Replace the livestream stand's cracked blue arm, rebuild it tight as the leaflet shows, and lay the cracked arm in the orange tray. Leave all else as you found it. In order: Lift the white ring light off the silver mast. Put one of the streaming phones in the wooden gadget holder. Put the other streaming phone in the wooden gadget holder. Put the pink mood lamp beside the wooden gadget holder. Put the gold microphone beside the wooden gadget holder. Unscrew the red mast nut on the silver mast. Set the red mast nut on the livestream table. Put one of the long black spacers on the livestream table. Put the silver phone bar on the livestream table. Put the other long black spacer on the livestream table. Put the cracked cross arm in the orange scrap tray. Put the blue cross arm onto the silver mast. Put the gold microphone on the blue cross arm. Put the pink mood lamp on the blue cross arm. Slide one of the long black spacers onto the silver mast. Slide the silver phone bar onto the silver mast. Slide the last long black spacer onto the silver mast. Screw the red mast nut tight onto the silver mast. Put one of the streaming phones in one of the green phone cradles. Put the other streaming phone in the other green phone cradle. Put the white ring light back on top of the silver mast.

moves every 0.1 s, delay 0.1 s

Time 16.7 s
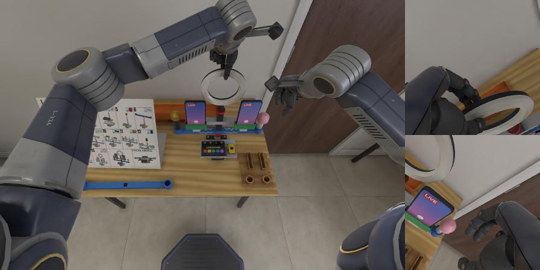C555 R560602348510599500499500600032t515523624i524571625m506571625r490540566l479539559e614580277 L517592376499600499502499400016t515470625i524439626m507438625r491460561l479460555e446555318 E500555

L499481497
L498479497t504471488r499499498l500499498
R499500499 L496477498
L487474499
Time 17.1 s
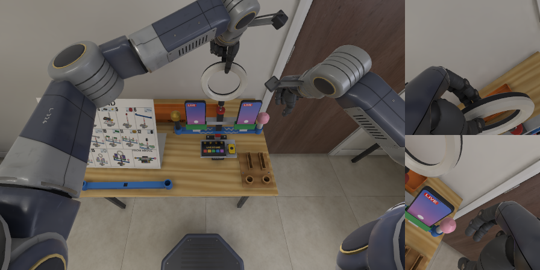C555 R560602348510599501499499600032t515523624i524571625m506571625r490540566l479539559e615580278 L517585376500600500502500400016t515469624i524439626m507438625r490460558l479459553e447552318 E500555

R498500501 L474475498t505471488m498513494r500499499l500499499e481488498
R491500506 L460480496e467493497
R483501512 L450486494e459497495
R474504522500500499500e484493529 L446490494i497517493r500498499e455500492
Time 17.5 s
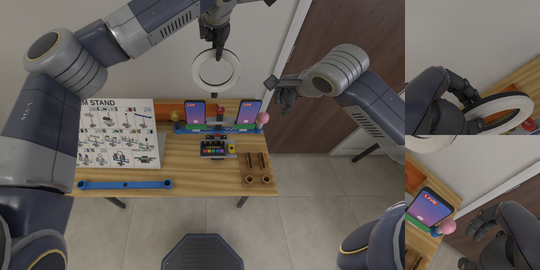C555 R559602349510600500499500600032t515523624i524571625m506571625r490540566l479539559e613580279 L507574375500600500502500400016t515469624i524439626m506438625r490458556l478458551e438547317 E500555

R469508529e478493534 L445491495e456502489
R470510528 L447490495e459503487
R475511524 L448490495e461504485
R483508515 L448489494e463502483
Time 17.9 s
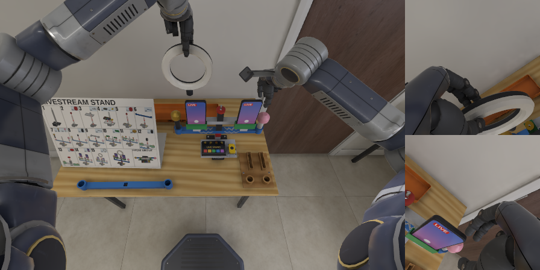C555 R548605361511599500499500600032t515523624i524571625m506571625r490540566l479539559e606577292 L484570373500600501502501400016t515469624i525439626m506438625r490457556l478458551e419547312 E500555

R490505508 L448489494e465502481
L448489493e469503481
R499500499 L448489494e470504479
L448490495e473503479
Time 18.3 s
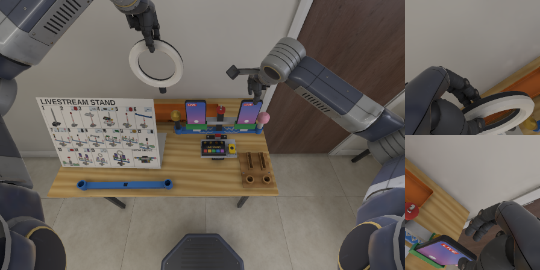C555 R543608366511599500499500600032t515523624i524571625m506571625r490540566l479539559e601578297 L461566371500600500502500400016t515469624i525439626m506438625r490457556l478458551e403549304 E500555

L448490495e475502478
R500499499 L448490495e478503479
L448490495e481504480
L449489495e483502480
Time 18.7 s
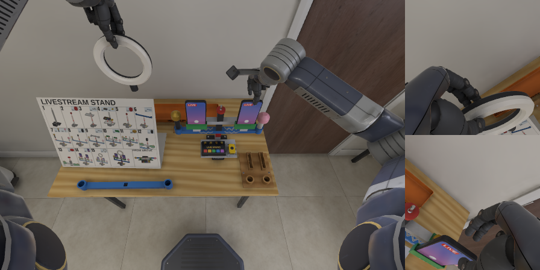C555 R543609366511599500499500600032t515523624i524571625m506571625r490540566l479539559e601578297 L438562370500600500501500400016t515469624i525439626m506438625r490457556l478458551e392550294 E500555

L450490494e485502481
L454490495e488500483
L461492496
L473494497
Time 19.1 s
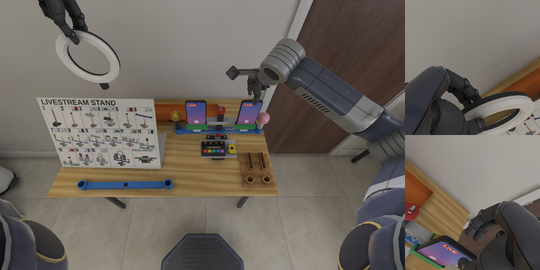C555 R543609366511599500499500600032t515523624i524571625m506571625r490540566l479539559e601578297 L416558368500600500501500400016t515469624i525439626m506438625r490457556l478458551e385551285 E500555

L484496497
L494497498
hold
hold
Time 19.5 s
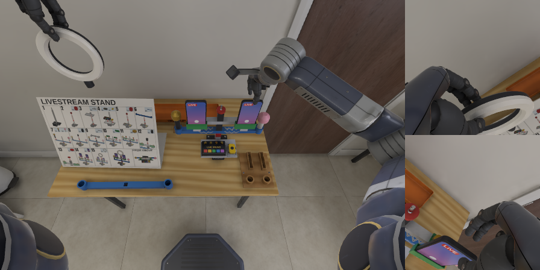C555 R543608366511599500499500600032t515523624i524571625m506571625r490540566l479539559e601578297 L408556367500600500502500400016t515469624i525439626m506438625r490457556l478458551e383551282 E500555

L501499498t506471489i496518493m500512495
hold
hold
hold
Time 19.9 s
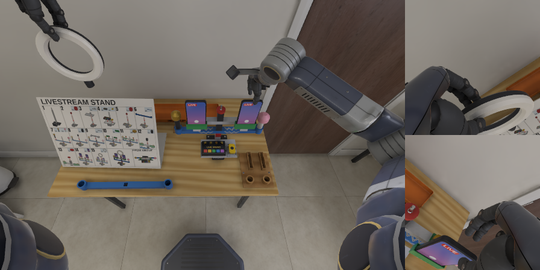C555 R543608366511599500499500600032t515523624i524571625m506571625r490540566l479539559e601578297 L408556367500600500502500400016t516470625i524439626m507438625r490457556l478458551e383551282 E500555

L502499499
hold
hold
hold
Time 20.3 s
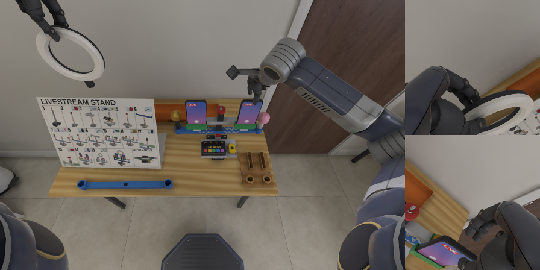C555 R543608366511599500499500600032t515523624i524571625m506571625r490540566l479539559e601578297 L408556367500600500502500400016t516470625i524439626m507439625r490457556l478458551e383551283 E500555

R501505499t500504500i500495500m500495500
R501511499500499500500
R502514498t500504500i500495500m500495500
R502515498t500504500i500495500m500495500
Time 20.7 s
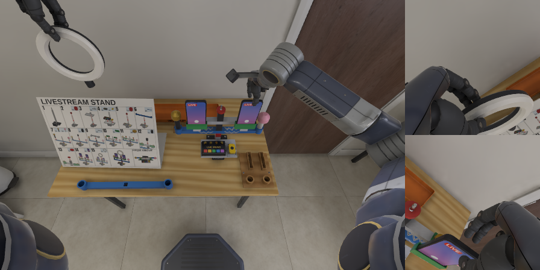C555 R543612366511599500498500600025t515527624i524566625m506566625r490540566l479539559e601579296 L408556367500600500502500400016t516470625i524439626m507439625r490457556l478458551e383551283 E500555

R502513498i500495500m500495500
R501510499t500503500i500494500m500495500
R501505499t500503500i500494500m500495500
R501501499t500504500i500494500m500495500
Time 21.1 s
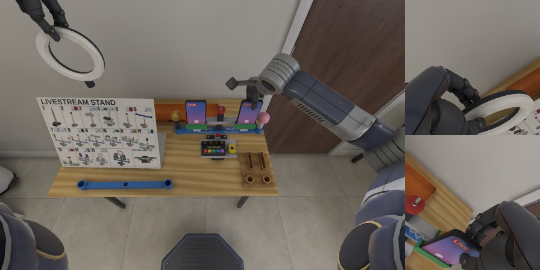C555 R543617366511599500498500600013t515531624i524559626m506560625r490540566l479539559e602583294 L408556367500600500502500400016t516470625i524439626m507439625r490457556l478458551e383551283 E500555

Rt500504500i500494500m500495500
Rt500504500i500494500m500495500
Rt500499500i500499499m500495500
Rt500510497i499494497m500496497r500500499
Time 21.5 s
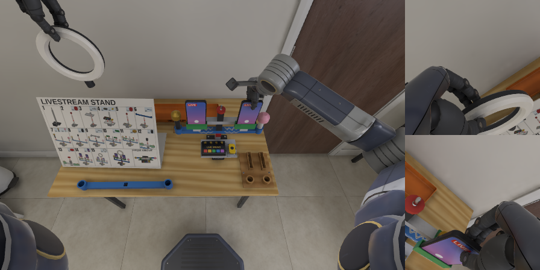C555 R543617366511599500498500600007t515532625i524554626m506555626r490540566l479539559e602583294 L408556367500600500502500400016t516470625i524439626m507439625r490457556l478458551e383551283 E500555

Rt503532486i496485493m499487492r500500497l500500498
Rt507548471i494476488m498479486l501500497 Lt503471488
Rt508550466i493473485m498476484r500500497
Ri493472484m498475483r500500497l501501497
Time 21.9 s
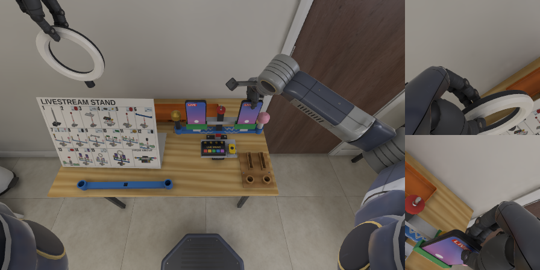C555 R543617366511599500498500600003t515535624i523554625m506554625r490540564l479539557e602583294 L408556367500600500502500400016t516470625i524439626m507438625r490457556l478458551e383551282 E500555

R501499498t508549466r500500497
Rr500500497l500501498
R501499498r500500497l500500498
hold
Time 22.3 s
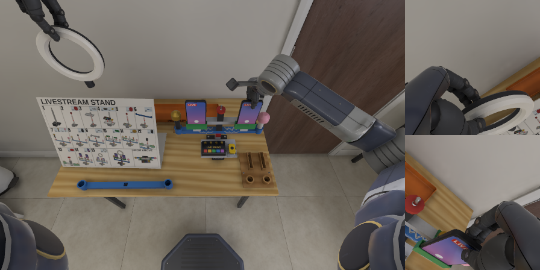C555 R543617366511599500498500600003t515536623i524553625m506554625r490540560l479540554e602583294 L408556367500600500502500400016t516470624i524439626m507438625r490457556l478458551e383551282 E500555

Rr500501498l500501498
hold
R501493498
R501484498r500501498l500501499
R502475498500498500500e501484506
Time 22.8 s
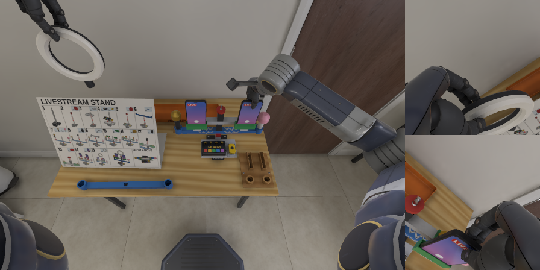C555 R544616366511599500498500600003t515536623i524554625m506554625r490541558l478541552e602583294 L408556367500600500502500400016t516470624i524439626m507438625r490457556l478458551e383551282 E500555

R503469497499496500500
R506473495499492500500r499502499
R508486493500486500500
R511497493501483500500
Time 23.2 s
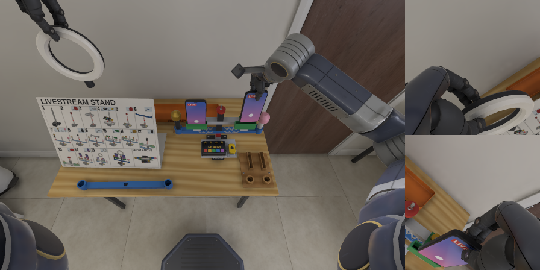C555 R545605365511599500491501600002t515536623i524553625m506554625r490542556l478542551e604577295 L408556367500600500502500400016t516470624i524439626m507438625r490457556l478458551e383551282 E500555

R512503492500483501500
R512505492500483501500e513507480
R511506492500482501500e511506481
R511507491500482501500e509508482
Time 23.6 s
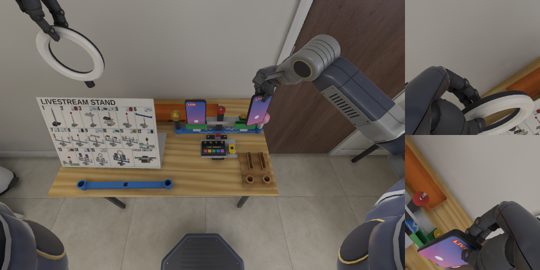C555 R549606362510599504466500594002t515536623i524553625m506554625r490543556l478542551e610580286 L408556367500600500502500400016t516470624i524439626m507438625r490457556l478458551e383551283 E500555

R511507491500483501500e507509484
R511507492500483500500e505509486
R511509492500482500500e504508487
R511511492500482501500e503508487
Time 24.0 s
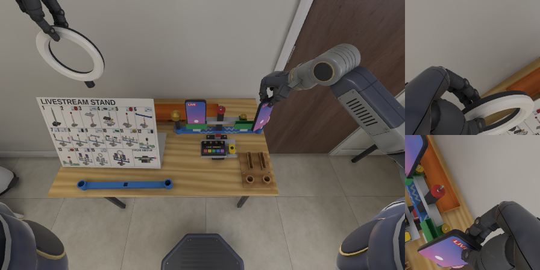C555 R554609359508600506442499582002t515536623i524553625m506554625r490543556l478542551e613583279 L408556367500600500502500400016t516470624i524439626m507438625r490457556l478458551e383551283 E500555

R511513492500482501500
R511515492500482500500
R511518491500483500500 Lt505471489
R512521491500483500500
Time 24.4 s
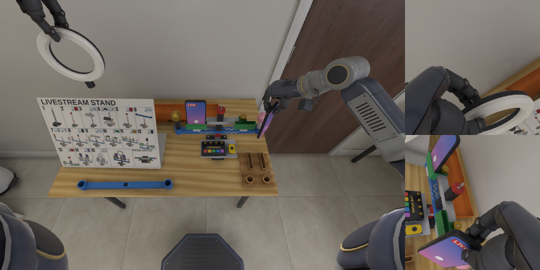C555 R558616356505600508422499563002t515536623i524553625m506554625r490543556l478542551e614588273 L408557367500600500502500400016t516470624i524439626m507438625r490457556l478458551e383551283 E500555

R511524492500482500500
R511525492500482501500
R511526492500482501500e497507498
R512525492501483500500
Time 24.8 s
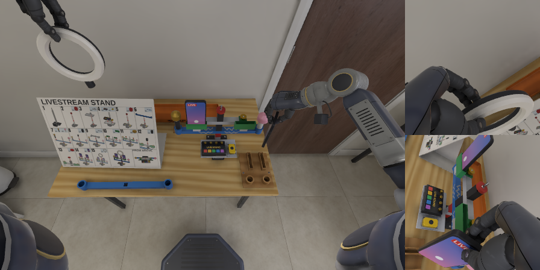C555 R563627353502600509408498540002t515536623i524553625m506554625r490543556l478542551e612593270 L408557367500600500502500400016t516470625i524439626m507438625r490457556l478458551e383551283 E500555

R512525492500483500500
R511527492500482500500
R510530492500482500500
R509532493500486500500
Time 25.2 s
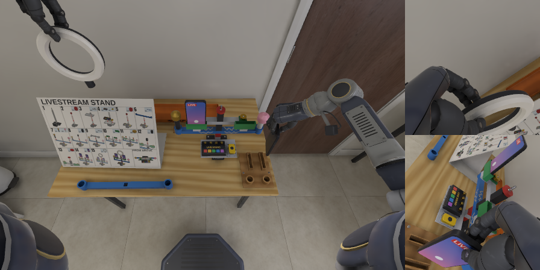C555 R568639350499600510401497515002t515536623i524553625m506554625r490543556l478542551e611596271 L408557367500600500502500400016t516470625i524439626m507438625r490457556l478458551e383551283 E500555

R506533495500490500500e494506505
R504529496500494500500e495505504
R502519498e495504503
R500510499
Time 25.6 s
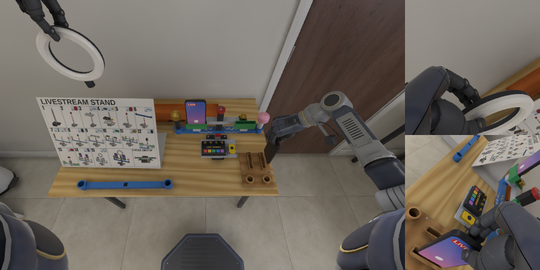C555 R571653348497600509400497498002t515536623i524553625m506554625r490543556l478542551e608599272 L408556367500600500502500400016t516470625i524439626m507438625r490457556l478458551e383551283 E500555

hold
hold
hold
hold
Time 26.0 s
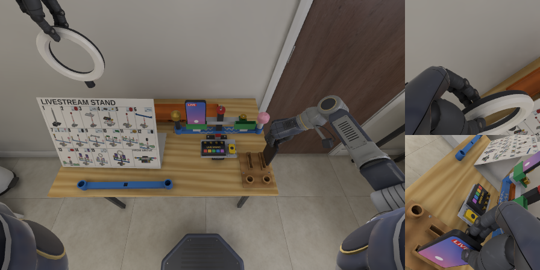C555 R571656349497600509400497498002t515536623i524553625m506554625r490543556l478542551e607600272 L408556367500600500502500400016t516470625i524439626m507438625r490457556l478458551e383551283 E500555

hold
R500499499501500500500
hold
hold
hold
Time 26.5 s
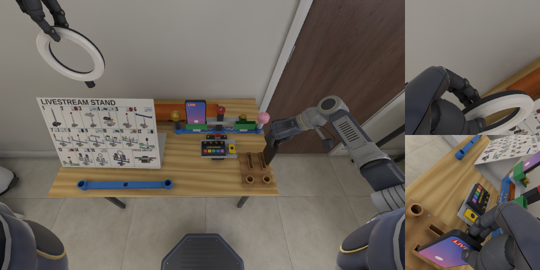C555 R571656349497599510400497498002t515536623i524553625m506554625r490543556l478542551e607600272 L408556367500600500502500400016t516470625i524439626m507438625r490457556l478458551e383551283 E500555

R497501500499500500500
R495504500499500501500
R496506500
R498506499
R499506499
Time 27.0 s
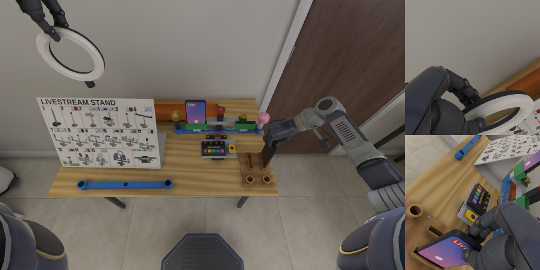C555 R570658349496599509400496498002t515536623i524553625m506554625r490543556l478542551e606601273 L408557367500600500502500400016t516470625i524439626m507438625r490457556l478458551e383551283 E500555

R500506499t509549466i492471483
R500508499
R500510498
R500510498
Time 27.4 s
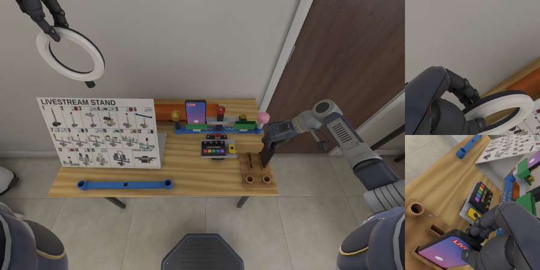C555 R569662349496599509400496498002t515536623i524553625m506554625r490543556l478542551e605602273 L408556367500600500502500400016t516470625i524439626m507438625r490457556l478458551e383551283 E500555

R500508499
R500504499
hold
hold
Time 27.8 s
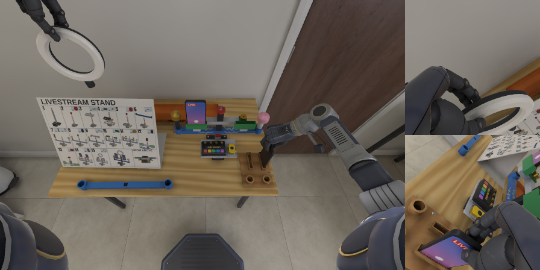C555 R569666349496599509400496498002t515536623i524553625m506554625r490543556l478542551e603603274 L408556367500600500502500400016t516470625i524439626m507438625r490457556l478458551e383551283 E500555

R500499499t507540477i494478488m498480488
Rt502515495i498492497m499493497
R500498499t500499500i500501500m500501500
R500495499t500498500i500502500m500502500
R500487498t500498499i500503499m500503499
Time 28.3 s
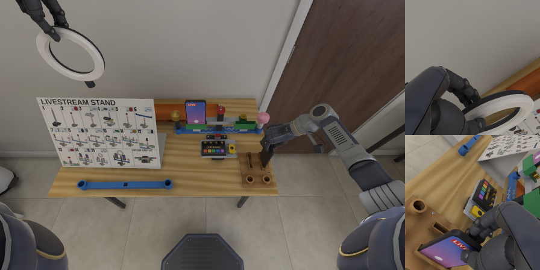C555 R569666349496599509400496498005t516534624i524554626m506555625r490543556l478542551e603603274 L408556367500600500502500400016t516470625i524439626m507438625r490457556l478458551e383551283 E500555

R499478498500501500500t500497499i500504499m500504499e508491500
R494468500500504500500t500490500i500513500m500512500r500498504l501498503
R487461502500508500500t500489501i500514501m500513501r500499504l500499503
R475461504499515500500t500493501r500498507l501498506
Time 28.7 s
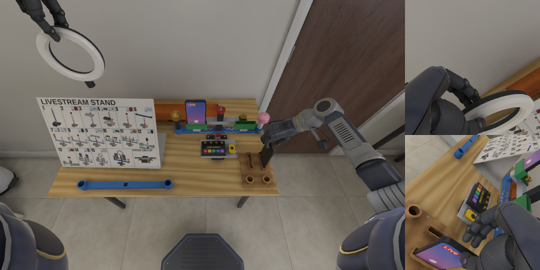C555 R568656349497599509400496501017t515529623i524561625m506561625r490542557l478541552e606600273 L408556367500600500502500400016t516470625i524439626m507438625r490457556l478458551e383551283 E500555

R466464506499520500500r500500504l500499503
R461465507500522500500r500500503l500500503e503494504
R460465507500523499500t500501500r500500502l500500502
R460465507500524499500r500500502
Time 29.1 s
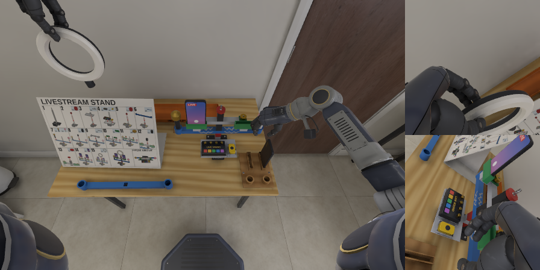C555 R555640352500600509404497528033t515522624i524571626m506570626r490541563l478540557e608598272 L408556367500600500502500400016t516470625i524439626m507438625r490457556l478458551e383551283 E500555

R461465507500524500500r500500502
R461465507500523500500l501500501
R461465507500523500500r500499501
R461465508500524500500
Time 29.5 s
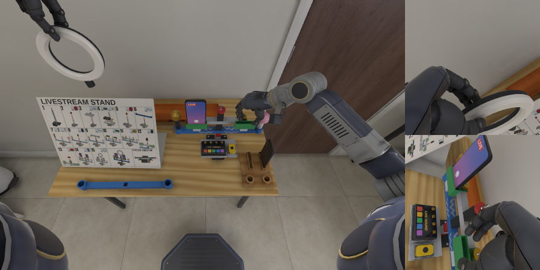C555 R538625356504600508419499559033t515523624i524571626m506570626r490541565l478539559e607593281 L408556367500600500502500400016t516470625i524439626m507438625r490457556l478458551e383551283 E500555

R460465508500524500500e477475541
R458469508501525500500e469474543
R457474508501526500500e459476543
R456483508500527500500e451480540
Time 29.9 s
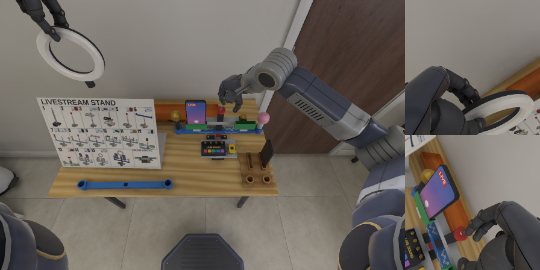C555 R520610360507600506445499584033t515523624i524571626m506570626r490540566l479539559e597583299 L408557367500600500502500400016t516470625i524439626m507438625r490457556l478458551e383551283 E500555

R456491509500527500500e444483535
R459500508500525499500e443487527
R464505506500522499500
R474505504501515500500
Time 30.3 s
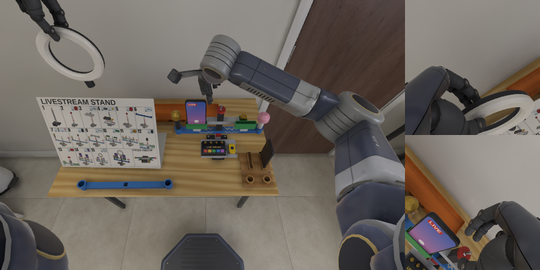C555 R501606363510599502482500598033t515523624i524571626m506570626r490540566l479539559e574575314 L408556367500600500502500400016t516470625i524439626m507438625r490457556l478458551e383551282 E500555

R486504502501509500500
R495502500
R500500499500501500500
hold
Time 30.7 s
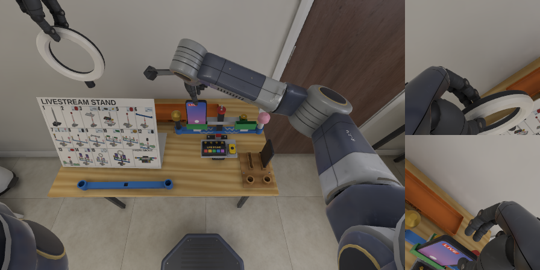C555 R493608365511599500498500600033t515523624i524571626m506570626r490540566l479539559e562574316 L408557367500600500502500400016t516470625i524439626m507438625r490457556l478458551e384551282 E500555

hold
R501505499t500504500i500494500m500495500
R501511499i500493500
R502515499500501501500t500504500i499493499m500494499
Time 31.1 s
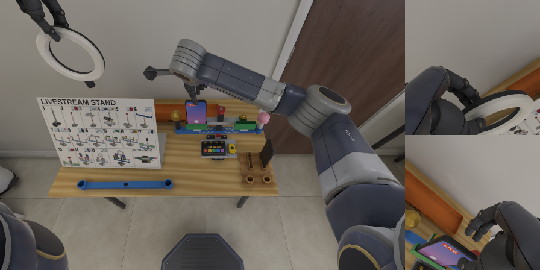C555 R493609365511599500498500600031t515524624i524570626m506569626r490540566l479539559e562575316 L408557367500600500502500400016t516470625i524439626m507438625r490457556l478458551e383551282 E500555

R503515499t499504500i499493499m500494499
R503513499t499504500i500494500m500495500
R502510498t500504500m500496500
R501505498501500500500t500504500i500495500m500496500e500500500
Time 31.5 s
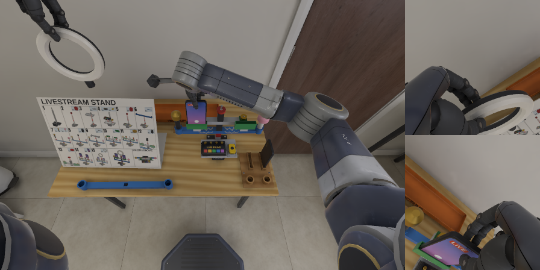C555 R493616365510600500499500600017t515529624i524560625m506562625r490540566l479539559e563579315 L408557367500600500502500400016t516470625i524439626m507438625r490457556l478458551e383551282 E500555

Rt500504500i500494500m500495500
R501499499t500504500i500494500m500496500
Rt500505500m500495500
Rt500499500i499500499m500495500 Lt503472489
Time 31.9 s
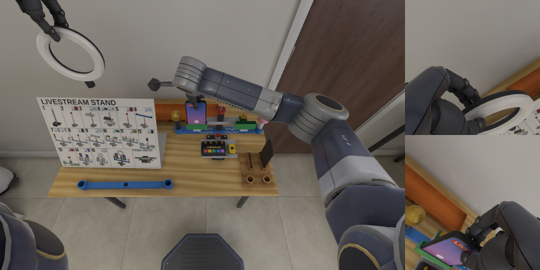C555 R493617365510599501499500600008t515533625i524555626m506556625r490540566l479539559e563579315 L408557367500600500502500400016t516470625i524439626m507438625r490457556l478458551e383551282 E500555

Rt500502499i499498499m501500500
Rt502523491i497487495m499492495r500500499l500500499
Rt506543478i495478490m498483489r500500497l500500497
Rt509552465i492471484m498476483
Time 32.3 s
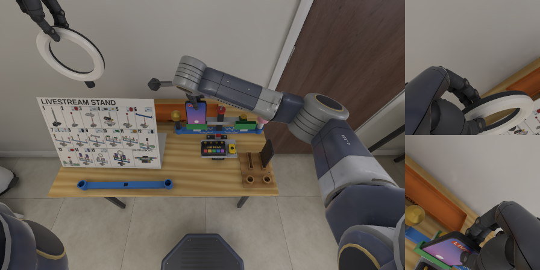C555 R493617365510599501499500600005t515533624i524554626m506554625r490540566l479539559e563579315 L408557367500600500502500400016t516470625i524439626m507438625r490457556l478458551e383551282 E500555

Rr500500497l501500497
Ri492471483m497476483r500500497
R502499498l501501498
Rr500500497l500500498
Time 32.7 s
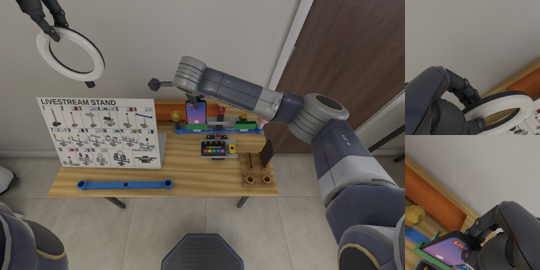C555 R493617365510600501499499600003t515536624i524553626m506554625r490540562l479540555e563579315 L408557367500600500502500400016t516470625i524439626m507438625r490457556l478458551e383551282 E500555

hold
Rr500501497l500500498
hold
R501494498
R501484498r500501499l500501499
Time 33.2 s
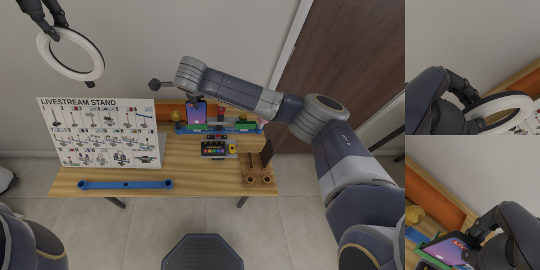C555 R493617365510600501499499600003t515536624i524553626m507554625r490541558l479540552e564579315 L408557367500600500502500400016t516470625i524439626m507438625r490457556l478458551e383551282 E500555

R503473496500499500500
R506466492500497500500
R513474486500492500500t508550466r500501499l500501499e518490499
R520494479500486500500e532502492
